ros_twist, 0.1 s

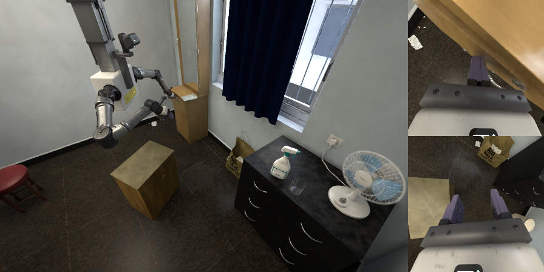R 464 -235 1109, 39 47 -79, 92 -21 33, 55. L 189 843 694, 21 57 -79, 94 -35 0, 0. Base. Camera 825 -1229 1790, -8 76 -65, 100 9 -1

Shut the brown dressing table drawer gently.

right_twist: {linear: {x: 0.000, y: 0.000, z: 0.000}, angular: {x: 0.00, y: 0.00, z: 0.00}}
right_gripper: {position: 0.055}
left_twist: {linear: {x: 0.005, y: 0.014, z: 0.000}, angular: {x: 0.00, y: 0.00, z: 0.00}}
left_gripper: {position: 0.000}
cmd_vel: {linear: {x: 0.000, y: 0.000}, angular: {z: 0.00}}
